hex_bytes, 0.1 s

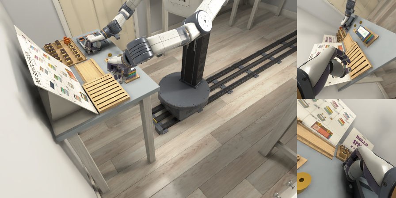R -404 653 1030, -49 81 -32, -68 -59 -43, 0, tips 21 45 80, 17 48 125, 6 43 75, -10 40 66, -22 38 60. L -154 529 629, -31 95 -8, 53 11 -84, 13, tips 15 -33 125, 24 -60 125, 7 -61 126, -10 -40 66, -21 -39 60. Base. Camera 1467, -5 72 69, 100 6 0

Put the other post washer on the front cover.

800800800800800800FFF800800800800800800800800800800800800800800800800800800800800800DBA800800800800800800800800800800800800800800800800800800
